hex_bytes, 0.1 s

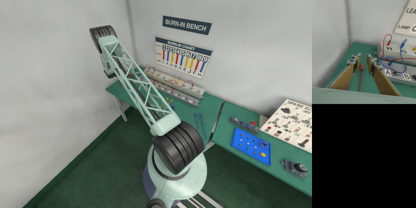R -304 755 1137, 43 47 77, 87 -1 -49, 26. Base. Camera 1648, 0 78 63, 100 0 0

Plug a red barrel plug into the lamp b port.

7C37F8817800800800DA9800800800
